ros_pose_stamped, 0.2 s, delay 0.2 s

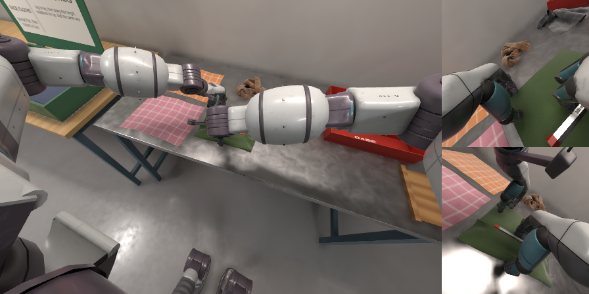R 593 188 24, 3 1 -100, 99 10 3, 78, tips 22 10 153, 30 108 155, 6 109 155. L 727 287 21, 2 -1 -100, -98 21 -2, 45, tips 21 -25 153, 30 -91 155, 6 -91 154. Base. Head 24 57. Camera 197 28 583, 49 22 -84, 41 -91 0
right_pose: {position: {x: 0.5926, y: 0.1878, z: 0.0236}, orientation: {x: 0.672, y: 0.741, z: 0.012, w: 0.006}}
right_gripper: {position: 0.0780}
right_thumb: {thumb_x: 0.0215, thumb_y: 0.0103, thumb_z: 0.1534}
right_index: {index_x: 0.0296, index_y: 0.1085, index_z: 0.1547}
right_middle: {middle_x: 0.0058, middle_y: 0.1090, middle_z: 0.1545}
left_pose: {position: {x: 0.7265, y: 0.2871, z: 0.0210}, orientation: {x: -0.627, y: 0.779, z: -0.010, w: 0.004}}
left_gripper: {position: 0.0454}
left_thumb: {thumb_x: 0.0208, thumb_y: -0.0250, thumb_z: 0.1531}
left_index: {index_x: 0.0297, index_y: -0.0909, index_z: 0.1546}
left_middle: {middle_x: 0.0058, middle_y: -0.0908, middle_z: 0.1544}
base: {forward: 0.0000, left: 0.0000, turn_left: 0.000}
head: {pan: 0.421, tilt: 1.001}

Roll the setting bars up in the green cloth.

right_pose: {position: {x: 0.5890, y: 0.1873, z: 0.0234}, orientation: {x: 0.672, y: 0.741, z: 0.012, w: 0.006}}
right_gripper: {position: 0.0556}
right_thumb: {thumb_x: 0.0215, thumb_y: 0.0176, thumb_z: 0.1534}
right_index: {index_x: 0.0296, index_y: 0.1021, index_z: 0.1546}
right_middle: {middle_x: 0.0058, middle_y: 0.1050, middle_z: 0.1546}
left_pose: {position: {x: 0.7270, y: 0.2870, z: 0.0162}, orientation: {x: -0.628, y: 0.778, z: -0.014, w: 0.006}}
left_gripper: {position: 0.0447}
left_thumb: {thumb_x: 0.0231, thumb_y: -0.0260, thumb_z: 0.1533}
left_index: {index_x: 0.0297, index_y: -0.0911, index_z: 0.1547}
left_middle: {middle_x: 0.0058, middle_y: -0.0908, middle_z: 0.1549}
head: {pan: 0.420, tilt: 1.001}
